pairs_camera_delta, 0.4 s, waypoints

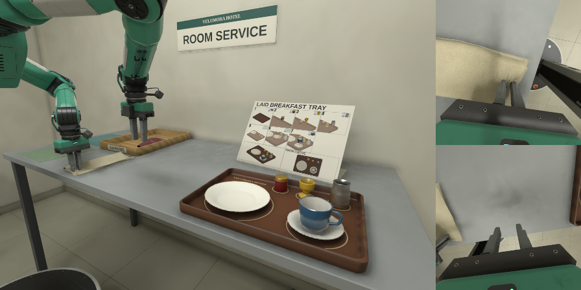R -272 -27 788, -1 97 26, 86 14 -49, 35. L -572 92 915, 0 97 24, -51 21 -84, 11. Base. Camera 335, 0 -97 -25

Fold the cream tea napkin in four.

R: position x=+0 y=+0 z=+0 | L: position x=+3 y=+0 z=+6 rotation rx=-0.1 ry=-0.1 rz=+0.1 grip=-7 | base forward=+0 left=+0 turn_left=+0.0
